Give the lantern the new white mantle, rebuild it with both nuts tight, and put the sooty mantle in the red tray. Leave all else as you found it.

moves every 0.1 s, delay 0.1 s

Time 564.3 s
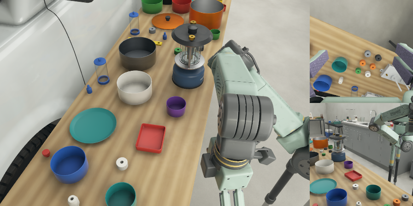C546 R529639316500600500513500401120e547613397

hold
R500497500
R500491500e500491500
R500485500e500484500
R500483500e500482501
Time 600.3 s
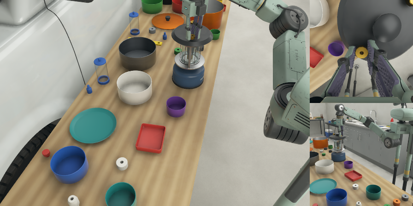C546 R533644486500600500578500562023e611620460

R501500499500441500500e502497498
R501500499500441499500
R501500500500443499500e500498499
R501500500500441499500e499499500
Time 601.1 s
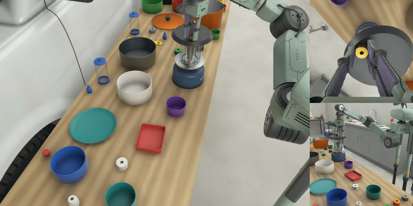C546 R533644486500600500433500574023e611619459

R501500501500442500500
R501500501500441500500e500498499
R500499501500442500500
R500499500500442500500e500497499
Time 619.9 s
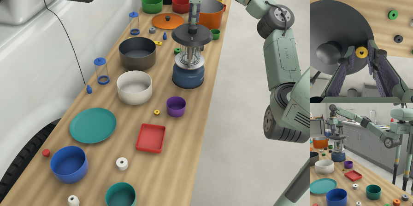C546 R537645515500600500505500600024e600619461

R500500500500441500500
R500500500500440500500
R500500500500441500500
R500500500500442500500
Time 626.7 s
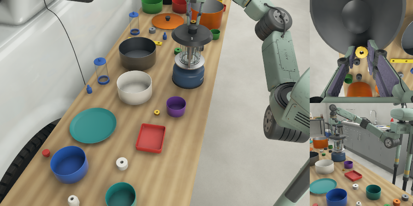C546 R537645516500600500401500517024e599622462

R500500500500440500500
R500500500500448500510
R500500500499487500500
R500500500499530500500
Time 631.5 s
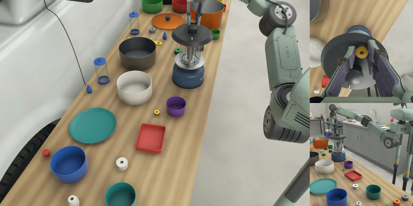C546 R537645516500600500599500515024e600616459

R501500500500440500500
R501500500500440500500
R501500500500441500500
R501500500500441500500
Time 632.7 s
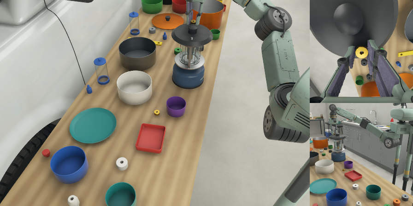C546 R537644515500600500412500547024e599622462

R500500500500441501500
R500500500500440501500
R500500500500448500510
R500500500500487500500
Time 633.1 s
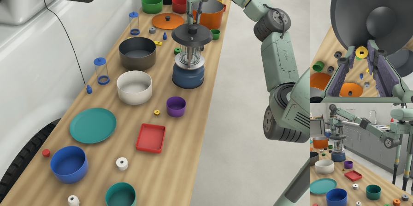C546 R537644516500600500410499457024e599623463

R500500500500530500500
R500500500500554500500
R500500500500559500500
R500500500500560500500
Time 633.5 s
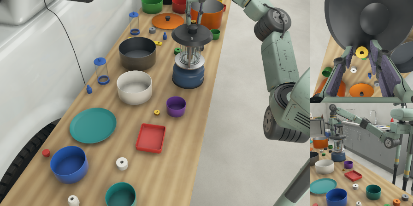C546 R537644516500600500400500495034e599623463

R500499499500559500500e502492497
R500499499500559500500
R500500500500560500500
R500500500500560500500
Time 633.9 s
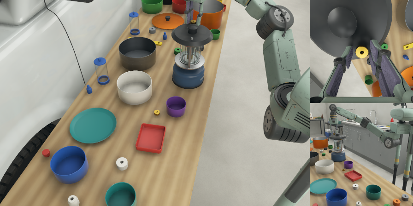C546 R538644515500600500429500570034e600620461

R500500500499560500500
R500500500500559500500
R499500500500560500500
R499500500500560500500
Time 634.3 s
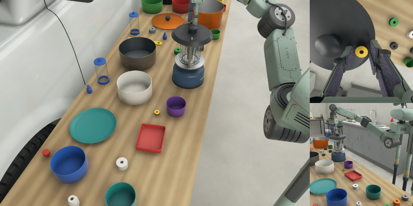C546 R538644516500600500505500600034e600618460

R500500500500559500500
R500500500500559500500
R500500500500560500500
R500500500500559500500
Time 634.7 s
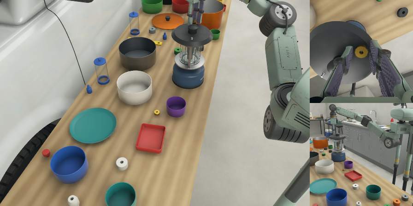C546 R537644515500600500577500563034e600616459

R500500501500560500500
R500500500500560500500
R500500500500560500500
R500500500500560500500
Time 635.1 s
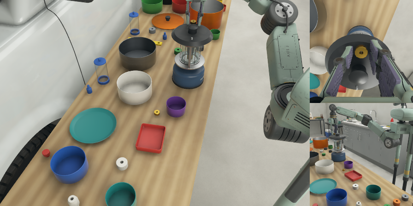C546 R537644515500600500599500485034e600613458

R500499501500559500500
R500499500500559500500e500496498
R500500500500559500500
R501501500500559500500e501498499
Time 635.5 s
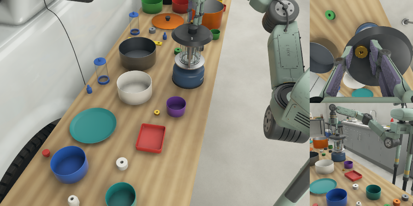C546 R537644516500600500554500416034e600610456

R501500500500558500500
R500500500500560500500
R500499500500555500500
R500500500500535500500
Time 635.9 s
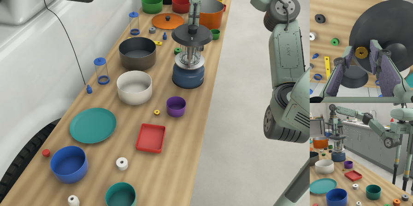C546 R537644516500600500475500403034e600609455

R500500500500515500500
hold
R500500500
R500500500500496500484
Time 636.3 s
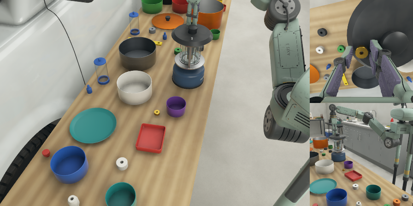C546 R537644516500600500454500411034e599607454

R500500500500477500500
R500500500500456500500
R499500500500445501500
R499500500500442501500
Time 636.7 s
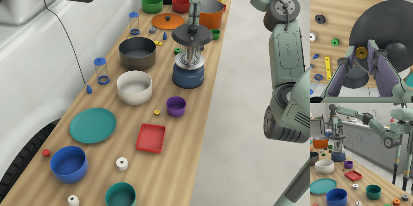C546 R538644516500600500493500400024e600609455

R499500500500442500500
R499500500500441500492
R499500499500441500500
R499500499500440500500
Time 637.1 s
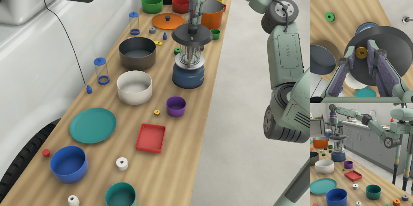C546 R537644516500600500568500427024e600612457

R500500499500441500500
R500500499500441500500
R500500499500441500500
R500500499500442500500
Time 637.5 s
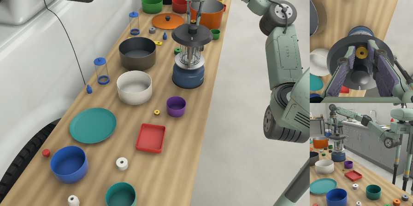C546 R537644516500600500600500501024e600615459

R500500499500442500500
R501500499500442500500
R501500499500442500500
R501500499500442500500
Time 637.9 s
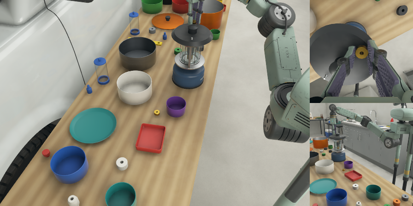C546 R537644516500600500568500574024e600617460

R501500499500441500500
R501500500500442500500
R501500500500441500500
R501500500500443500500
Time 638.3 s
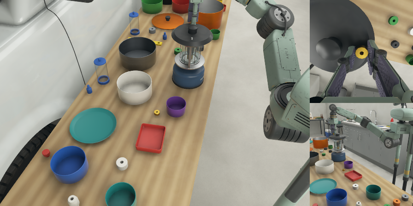C546 R537644515499600500491500600024e600619461

R501500500500443500500
R501500500500441500500
R501500501500442500500
R501500501500442500500
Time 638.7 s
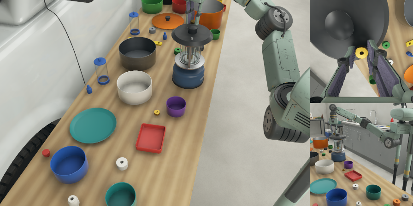C546 R537644515500600500428500569024e599621462

R501499501501441500500
R500499501501442500500
R500498501500442500500
R500498501500446500500
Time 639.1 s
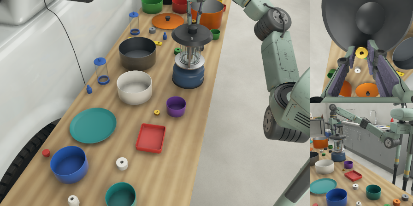C546 R537644515500600500400500494023e599622462

R500499500500463500500
Re502497498
hold
hold
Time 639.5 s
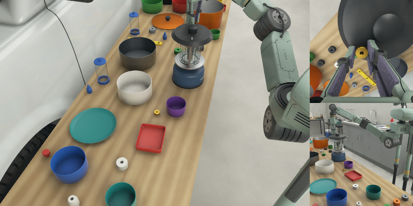C546 R538644516500600499416500445023e598622463

R500485500500500501500e495487495
R500472500e489475489
R500468499501505500500e486472487
R500474498501510500500e489477488
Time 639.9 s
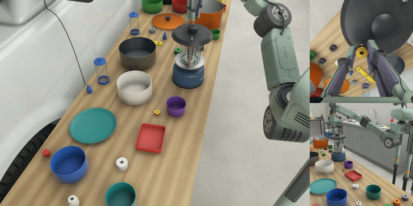C546 R538636516499600499416499446023e597617460

R500486492500513500500e500486493
R499493484500515500500
R499500474500517500500
R500503466499519500500
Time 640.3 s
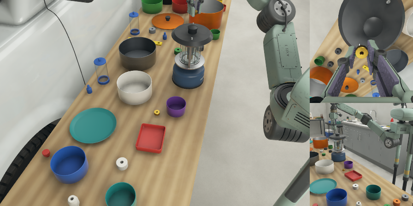C546 R537631511500600500407500463023e596610457

R500506461499520500500
R500507459499521500500
R499508458499521500500
R499510457499521500500e523498494
